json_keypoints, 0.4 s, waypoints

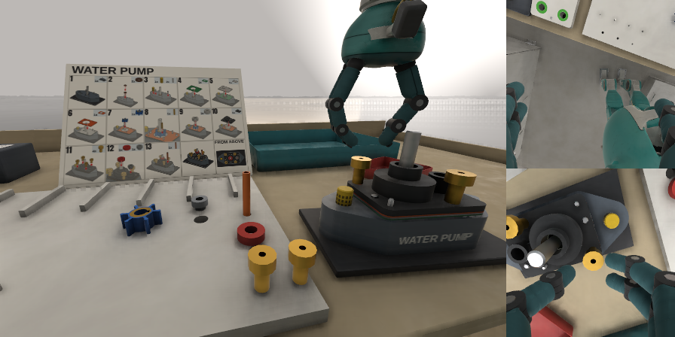R 375 -325 140, -1 0 -100, 62 78 -1, 30, tips 0 -24 145, 12 23 146, -12 23 147. L 344 275 398, 0 0 -100, 0 -100 0, 126, tips 0 75 145, 12 -74 147, -12 -74 147. Base. Head -29 18. Camera 190 -45 189, 83 -45 -31, -48 -88 0
{"right": {"points": [376.0, -324.9, 260.4, 359.2, -345.0, 140.7, 390.1, -305.9, 140.2], "thumb": [0.0, -24.1, 145.2], "index": [11.5, 22.6, 146.4], "middle": [-11.5, 23.1, 146.6]}, "left": {"points": [343.6, 275.6, 517.8, 343.7, 202.4, 397.8, 343.4, 348.5, 397.7], "thumb": [0.0, 75.1, 145.4], "index": [11.5, -74.1, 146.5], "middle": [-11.5, -74.1, 146.5]}, "base": [0.0, 0.0, 0.000], "head": [-0.499, 0.319]}

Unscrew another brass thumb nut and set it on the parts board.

{"right": {"points": [376.1, -325.0, 230.2, 359.4, -345.3, 110.5, 390.1, -305.8, 109.9], "thumb": [0.0, -23.4, 145.1], "index": [11.5, 22.5, 147.1], "middle": [-11.5, 24.0, 146.5]}, "left": {"points": [343.8, 275.5, 517.7, 343.9, 202.4, 397.8, 343.6, 348.5, 397.7]}, "base": [0.1, 0.0, 0.000], "head": [-0.496, 0.317]}
